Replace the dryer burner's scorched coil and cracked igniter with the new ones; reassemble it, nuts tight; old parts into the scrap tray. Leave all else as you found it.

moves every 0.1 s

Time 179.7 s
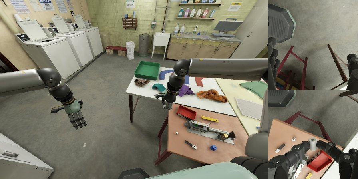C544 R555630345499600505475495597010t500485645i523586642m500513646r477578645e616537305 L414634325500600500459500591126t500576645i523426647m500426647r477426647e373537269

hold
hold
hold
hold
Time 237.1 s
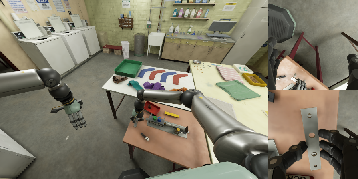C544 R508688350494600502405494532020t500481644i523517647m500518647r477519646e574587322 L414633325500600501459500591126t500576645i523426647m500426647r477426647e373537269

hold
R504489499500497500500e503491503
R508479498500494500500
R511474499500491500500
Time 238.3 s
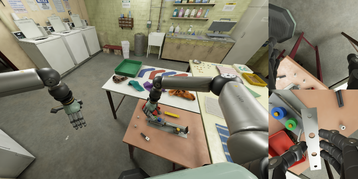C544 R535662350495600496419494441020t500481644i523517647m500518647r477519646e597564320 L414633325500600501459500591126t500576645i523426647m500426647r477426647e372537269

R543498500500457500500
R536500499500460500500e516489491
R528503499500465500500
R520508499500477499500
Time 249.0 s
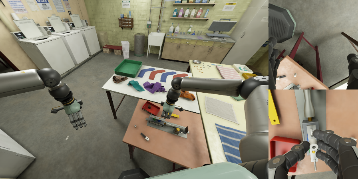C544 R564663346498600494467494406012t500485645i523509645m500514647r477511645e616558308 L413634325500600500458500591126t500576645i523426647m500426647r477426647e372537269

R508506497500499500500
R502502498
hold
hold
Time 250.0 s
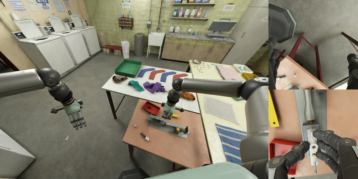C544 R565665346498600494468494406012t500485645i523509645m500514647r477511645e617559308 L413634325500600501459500591126t500576645i523426647m500426647r477426647e372537269

hold
R500502499
R501506499
R501509499
R500511499
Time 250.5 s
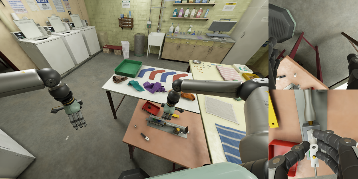C544 R565667346498600494468494406012t500485645i523509645m500514647r477511645e616560308 L413634325500600501459500591126t500576645i523426647m500426647r477426647e372537269

R500514499
R500516498
R500515499
R500514499
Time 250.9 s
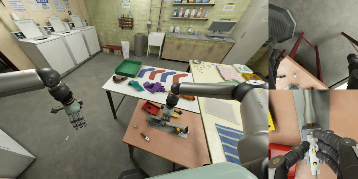C544 R565674346498600494468494406012t500485645i523509645m500514647r477511645e615564309 L413634325500600501459500591126t500576645i523426647m500426647r477426647e372537269

R500509499
Rt500504499m500493497
hold
hold
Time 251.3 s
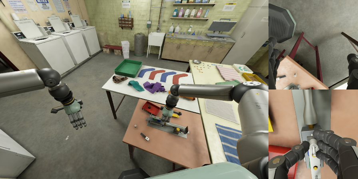C544 R565676346498600494468494406011t500485645i523509645m500514647r477511645e614565309 L414634325500600501459500591126t500576645i523426647m500426647r477426647e372537269

Rt500503499m500495498
R500499499500499500500t500501500m500498500
Rt500499500m500501500
R500500499500501500500i500501500r500501500
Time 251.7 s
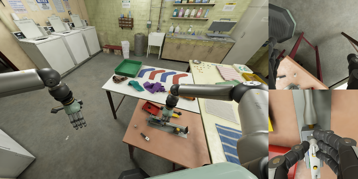C544 R565676346498600494469494405013t500484645i523509645m500515647r477511645e614565309 L413634325500600501458500591126t500576645i523426647m500426647r477426647e372537269

Rt500499500i500502500m500501500r500502500
R500497499t500499500m500501500
R500485499t500496500i500504500m500503500r500504500
R499473499t500493500i500510501m500506500r500508501
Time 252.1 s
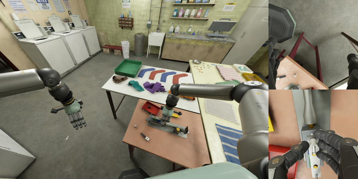C544 R565674346498600494468494406016t500483645i523511645m500516647r477513645e615564309 L413634325500600500459500591126t500576645i523426647m500426647r477426647e372537269

R496470498t500493500i500511501m500506500r500509501
R490472497e497486504
R482481497
R473491497i500502500
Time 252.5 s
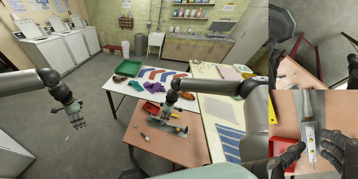C544 R561663345498600494468494406028t500476645i523521646m500522647r477521646e615558310 L413633325500600501458500591126t500576645i523426647m500426647r477426647e372537269

R464498496r500501500
R457500495i500501500
R452501494
R448503493
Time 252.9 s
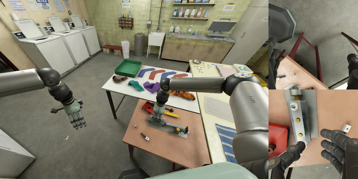C544 R543663343498600494468494406029t500476645i523522646m500522647r477522646e604560317 L413633325500600500459500591126t500576645i523426647m500426647r477426647e372537269

R449510493e459509520
R452519493e457512518
R456529495
R461535495
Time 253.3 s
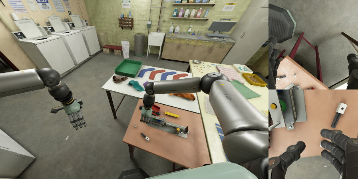C544 R522670341499600494467494406029t500476645i523522646m500522647r477522646e586566325 L414633325500600501459500591126t500576645i523426647m500426647r477426647e373537269

R463537495
R466536495
R471531496
R479521497
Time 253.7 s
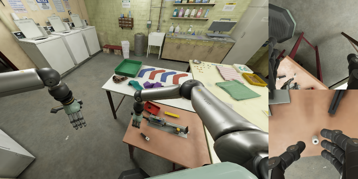C544 R507686339499600494467494406029t500476645i523522646m500522647r477522646e570577326 L414633325500600501459500591126t500576645i523426647m500426647r477426647e373537269

R489511497
R497503498
hold
hold
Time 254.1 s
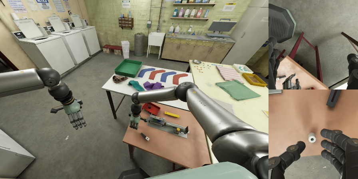C544 R504689339498600494467494406029t500476645i523522646m500522647r477522646e566579326 L414633325500600501459500591126t500576645i523426647m500426647r477426647e373537269

hold
hold
hold
R502499500
hold
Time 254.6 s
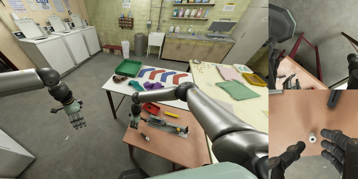C544 R504689339498600494468494406029t500476645i523522646m500522647r477522646e567579326 L414633325500600501459500591126t500576645i523426647m500426647r477426647e373537269

hold
hold
R501506498
R501512498
R501514498
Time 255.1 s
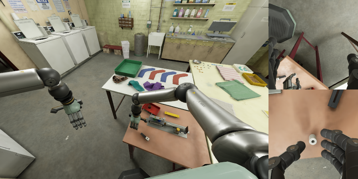C544 R504692339498600494468494406029t500476645i523522646m500522647r477522646e566580326 L414633325500600501459500591126t500576645i523426647m500426647r477426647e373537269

R502512498
R502508498
hold
hold
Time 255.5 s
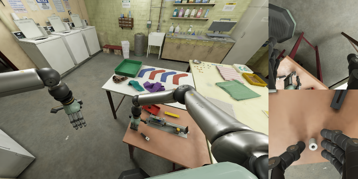C544 R504695339498600494468494406029t500476645i523522646m500522647r477522646e565583325 L414633325500600501459500591126t500576645i523426647m500426647r477426647e373537269

hold
Rt500504500i500497500m500495499r500497500
Rt500507500i500493500m500494499r500494500
Rt500510500i500490500m500494499r500491500
Rt500505500i500495500m500495500r500496500
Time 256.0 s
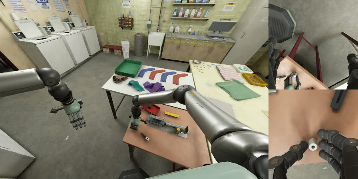C544 R505695339498600494468494406017t500483645i523515647m500517646r477516646e565583325 L414633325500600501459500591126t500576645i523426647m500426647r477426647e373537269

Rt500505500i500495500m500496500r500496500
Rt500503500m500496500r500496500
Rt500503499i500499500m500500499r500499500
Rt500505498i500499499m500498499r500499499
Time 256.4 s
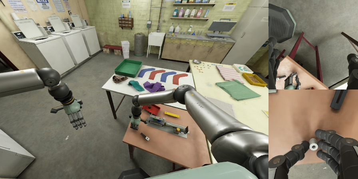C544 R505695339498600494468494406014t500485645i523513647m500516647r477513646e565583325 L414633325500600501459500591126t500576645i523426647m500426647r477426647e373537269

R501497499
R501493499t500505498i500498499m500495499r500498499
R501488499r500499500
R500485499
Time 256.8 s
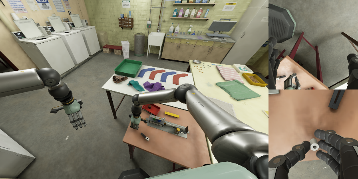C544 R505692339498600494468494406012t500486644i523511646m500516647r477512645e566581325 L414633325500600501459500591126t500576645i523426647m500426647r477426647e373537269

R500488500
R501494499
R501498499
hold
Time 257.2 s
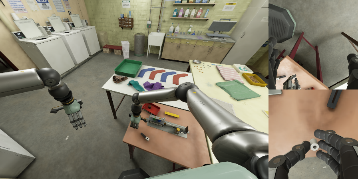C544 R504690339498600494468494406012t500486644i523511645m500516647r477512646e567580326 L414633325500600501459500591126t500576645i523426647m500426647r477426647e373537269

hold
R510488502
R519475507e518482502
R527464511e525474502
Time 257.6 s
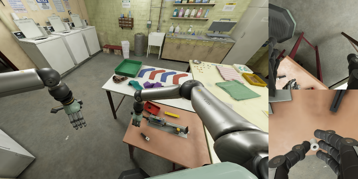C544 R509683341498600494467494406012t500486644i523511645m500516647r477512646e571576326 L414633325500600501459500591126t500576645i523426647m500426647r477426647e373537269

R532460512e529472500
R534457514e530473498
R535460515e528474496
R537468516
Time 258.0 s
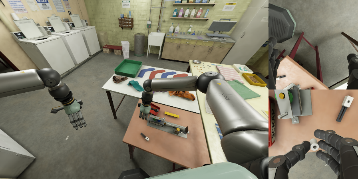C544 R524666348498600494468494406012t500486644i523511645m500516647r477512646e585564325 L414634325500600501458500591126t500576645i523426647m500426647r477426647e372537269

R537479515
R533489514
R526497511
R520504508
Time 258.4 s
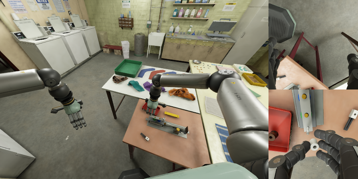C544 R537662354498600494468494406012t500486644i523511645m500516647r477512646e594560322 L413634325500600501458500591126t500576645i523426647m500426647r477426647e372537269

R515508505
R509506502t500503499m500494498
R503502500
hold
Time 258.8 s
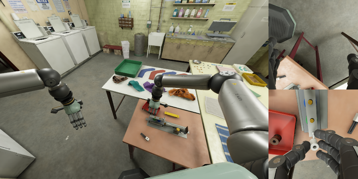C544 R540665355498600494468494406012t500486644i523511645m500516647r477512646e596561321 L414634325500600501459500591126t500576645i523426647m500426647r477426647e372537269

hold
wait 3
R500500498
hold
hold
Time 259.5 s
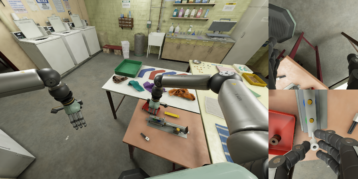C544 R539665355498600494468494406012t500486644i523511645m500516647r477512646e596561321 L414634325500600501459500591126t500576645i523426647m500426647r477426647e372537269

hold
R500502498
R500506498
R501509498
R501510499
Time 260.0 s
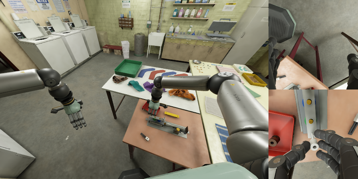C544 R539667355498600494468494406012t500486644i523511645m500516647r477512646e595563321 L414634325500600501459500591126t500576645i523426647m500426647r477426647e372537269

R501513499
R500516499
R500516499
R500514499
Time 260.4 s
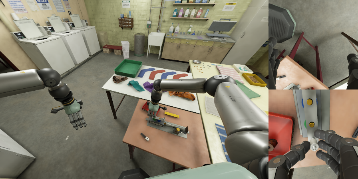C544 R539674355498600494467494406012t500486644i523511645m500516647r477512646e594566322 L414634325500600501459500591126t500576645i523426647m500426647r477426647e372537269

R500509499
hold
hold
hold
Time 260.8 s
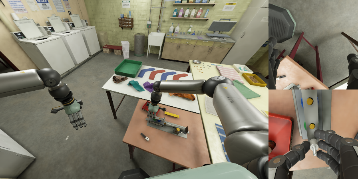C544 R539676355498600494468494406012t500486644i523511645m500515647r477512646e593568322 L414634325500600501459500591126t500576645i523426647m500426647r477426647e372537269

hold
R501500499500499500500t500501500m500497499
Rt500499500m500499500
Ri500501500m500501500r500501500
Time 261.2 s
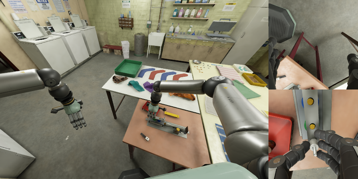C544 R539676355498600494468494405013t500485645i523511645m500516647r477512646e593568322 L414634325500600501458500591126t500576645i523426647m500426647r477426647e372537269

Rt500499500
R500499499500501500500t500499500i500502500m500501500r500502500
R500497499t500498500i500502500m500502500r500502500
R500487498t500495500i500506500m500505500r500505500
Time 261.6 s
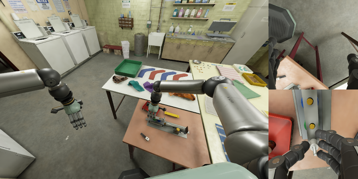C544 R539676355498600494468494406016t500484645i523513645m500518647r477514646e593568322 L414634325500600500459500591126t500576645i523426647m500426647r477426647e372537269

R501475499t500491500i500510501m500508500r500509501e505485499
R504469500t500488500i500513501m500510500r500512501e506482499
R507471500t500489500i500511501m500509500r500511501e506484499
R515481502500500500500i500508500m500505500
